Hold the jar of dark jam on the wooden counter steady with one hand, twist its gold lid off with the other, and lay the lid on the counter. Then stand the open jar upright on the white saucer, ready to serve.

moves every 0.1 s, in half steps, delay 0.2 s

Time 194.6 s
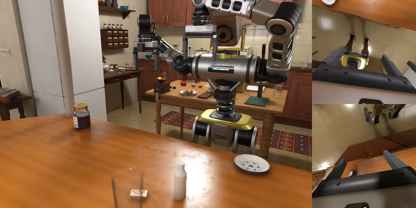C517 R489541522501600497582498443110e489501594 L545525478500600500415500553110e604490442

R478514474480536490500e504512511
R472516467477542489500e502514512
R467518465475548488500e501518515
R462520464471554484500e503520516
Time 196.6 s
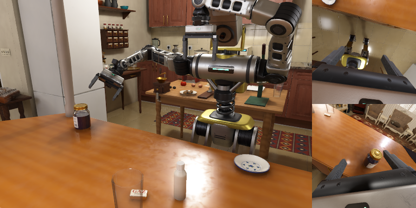C517 R437565500469543415412454509110e491527607 L545525478500600500415500553110e604490442

R475526513470528474500
R477524514473524477500
R483522512476520481500e497514499
R486518509479516482500e494506496
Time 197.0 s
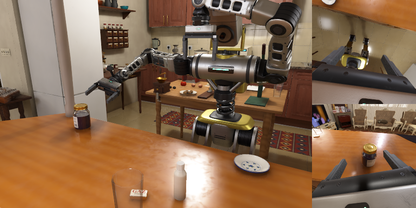C517 R431571502457529415410479538110e490532608 L545525478500600500415500553110e604490442

R492518507482514485500e497508499
R494512506486510490500e501512502
R496508506492506494500
R497504503495504498500
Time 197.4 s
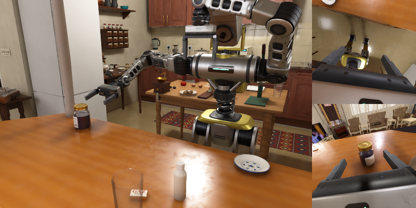C517 R428575504450522416414496551110e490535608 L545525478500600500415500553110e604490442

hold
hold
hold
R496516493500500500495
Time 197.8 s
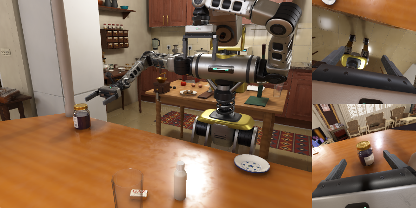C517 R428575504448521417415500553110e490536608 L545525478500600500415500553110e604490442

R488534485
R479544471
R472544461
R469538453
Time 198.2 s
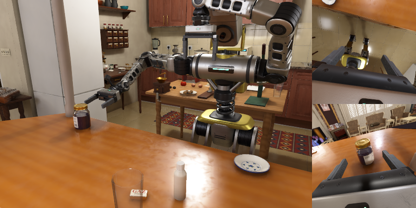C517 R427579503448520417415500553105e487537606 L545525478500600500415500553110e604490442

R469530452
R468522450
R469516452
R473510459
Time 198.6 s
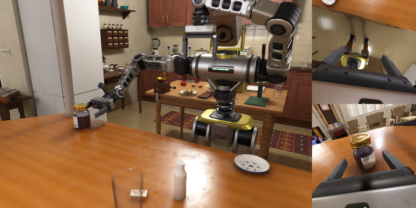C517 R420588492448520417415500553105e477540595 L545525478500600500415500553110e604490442

R479506471
R488504485
hold
hold
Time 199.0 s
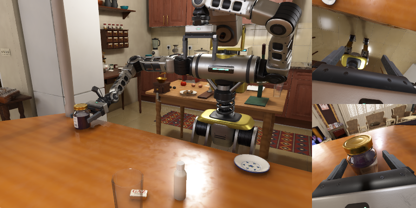C517 R415590484448520417415500553105e471541585 L545525478500600500415500553110e604490442

R500500500500500500460
R500500500500500500460
R500500500500500500460
R501500502500500500460
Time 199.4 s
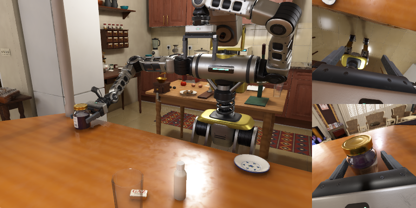C517 R414590484448520417415500553081e471542585 L545525478500600500415500553110e604490442

R503498501500500500490 L497502497
R513488495499498498490 L488516483
R529476486499496498490 L476532466
R553470469500496500500 L463546447
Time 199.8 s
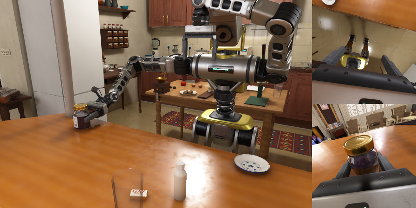C517 R415590483448520417415500553071e471542585 L545525478500600500415500553110e604490442

R577476459501494502500 L454556435500502500500
R590484454499494503500 L449560433
R594490453498494501500 L448560433
R594492453500492500500 L446560434e472534493
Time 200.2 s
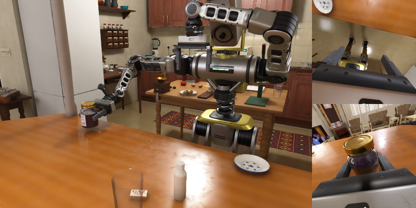C517 R428585477452521415413500549071e471541586 L536536466500600500415500553110e601497438

R593492451500492500500 L444560435498502501500e470534498
R594494453500492500500 L442560435e463538502
R594494453500492500500 L444558437e460542505
R594494453498492501500e478506442 L450550447e463534510
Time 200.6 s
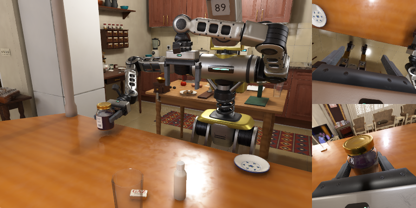C517 R448584467456521413411500545071e469542581 L524549452501600500416500554110e594505436

R594494453498492501500 L460538459
R594494453498492501500 L474522475
R594498453500492500500 L487512487
R594498453500494500500 L494504496
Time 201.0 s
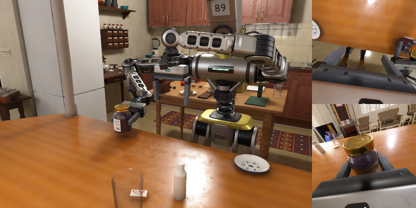C517 R468583457461521410408500540071e465544569 L514559441501600500416500554110e586513438

R594500453500494500500
R594502455500492500500e503518399 L500500500500502500500
R594502455500492500500e510518399
R591506456500492500500e519520401
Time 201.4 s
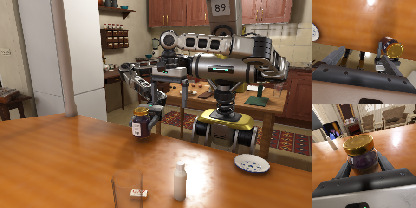C517 R488584447465521409407500536071e463548551 L513560440500600500416500554110e585514439

R583510459500494500500
R565516469498496501500
R547520477498496501500 L501498502
R526520489
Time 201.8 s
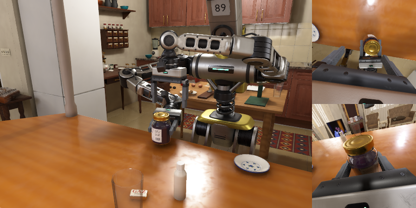C517 R505585438469521407405500532071e466552529 L513560440500600500416500555110e585514439

R509516497
R502508499
hold
hold
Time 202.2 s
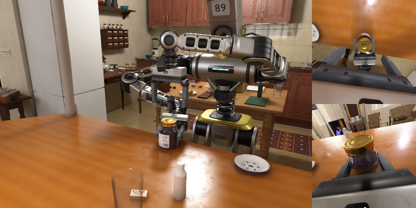C517 R512590435470520407405500530071e469557523 L513560440500600500416500555110e585514439

L499518498500500500474
L499540498
L499558498
L499564498
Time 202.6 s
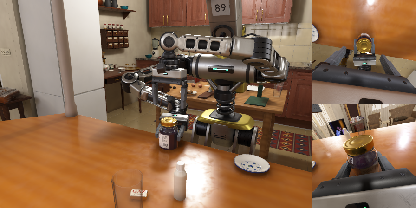C517 R512590435470520407405500530071e469557523 L513563440500600500416500555086e585515438

L499558498
L499544498
L500524500
L500508500
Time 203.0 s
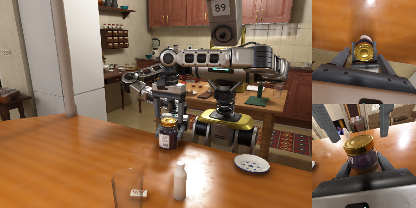C517 R512590435470520407405500530071e469557523 L513575439500600500416500555084e585521436

hold
L500500500500500500460
L500500500500500500460
L500500500500500500460
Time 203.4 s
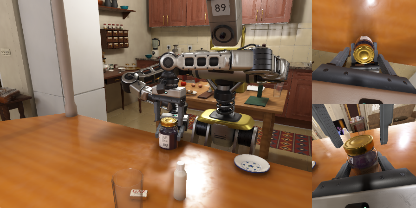C517 R512590435470520407405500530071e469557523 L513577439500600500416500555084e585522435

L500500500500500500490
L500500500500496500490
L500500500500478500490
L500498500500454500500
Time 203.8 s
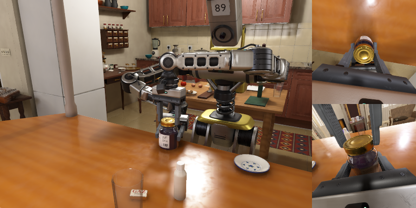C517 R512590435470520407405500530071e469557523 L513577439500600500416500555059e585522435

L497498499500420500500
L497498499501394502500
L497498499501382502500
L497498499500384500500e502484506
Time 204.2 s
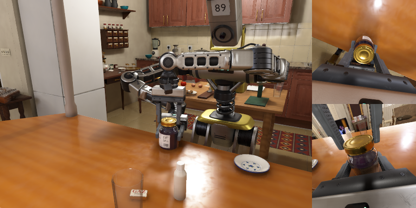C517 R512590435474521406404500527071e469556524 L513577440501600500402501521059e585522435

L500498500500390500500
L498498501498392501500
L498498501498392501500
L497498499499390503500
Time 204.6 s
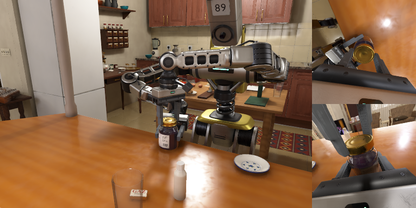C517 R512590435470520407405500530071e469557523 L513577440501600500419501441059e585519436

L497498499499390503500
L497498499499390503500
L497498499498390501500e499480511
L497498499498392501500
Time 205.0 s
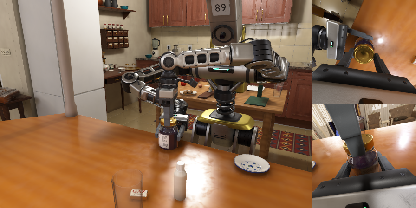C517 R512590435470520407405500530071e469557523 L513577440500600500477501403059e585517437

L497498497498392501500
L497498497498390501500
L499498496498390501500
L499498496498390501500
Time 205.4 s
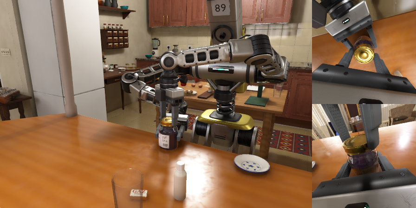C517 R512590435470521407405500530071e469557523 L513577440500600501554500416059e585513439

L499498496498392501500
L499498496498392501500e497478516
L499498496498390501500
L499498496498390501500
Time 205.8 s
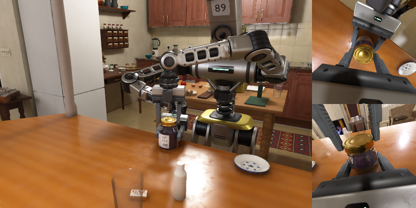C517 R512590435470521407405500530071e469557523 L513577440500600501598500481059e584511441

L501498496500390500500
L501498497500390500500
L501498497499392498500
L499498498499400498500
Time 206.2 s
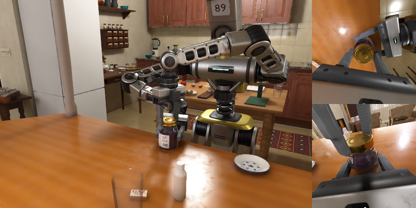C517 R512590435470521407405499530071e469557523 L513577440500600501575500566059e583507444

L501494497500436500500
L502490499500476500500
L500492500500496500500
hold
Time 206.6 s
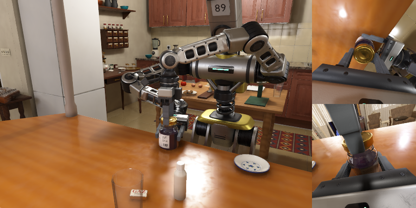C517 R512590435470520407405500530071e469557523 L513576439500600500527500596059e583504447

hold
hold
L502484493
L504472480
L505476446
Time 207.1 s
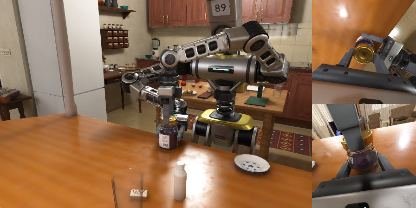C517 R512590435471520407405500530071e469557523 L513575439500600500526500597059e583503447

L509494415
L511514397
L510532401e496558470
L509556416e493572468
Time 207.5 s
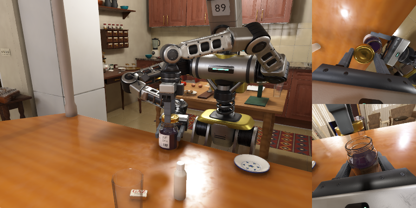C517 R512590435471520407405500530071e469557523 L514571429500600500526500596059e584506445

L507578434e492574475
L504588450
L502584463
L503572478
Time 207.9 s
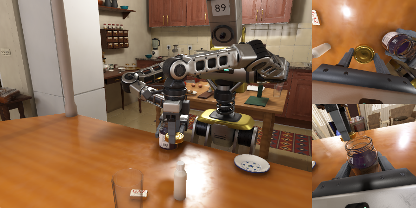C517 R512590435470520407405500530071e469557523 L516582410500600501526499596059e582520438

L502556487
L500538494
L499524498
hold
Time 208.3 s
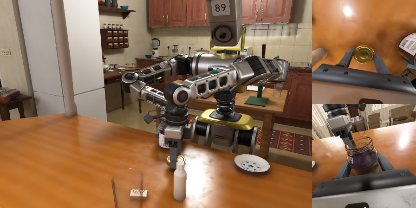C517 R512590435470520407405500530071e469557523 L517598405500600500526500596059e580531438

hold
L500504500500500500515
hold
hold
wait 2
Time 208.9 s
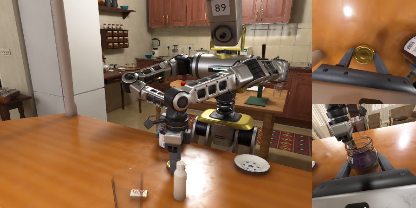C517 R512590435470520407405500530071e469557523 L517600404500600500526500596059e580533438

hold
R502498499 L499496498500500500510
R513486494500496500500 L500478500
R532472487500492500500 L498458501500500500516
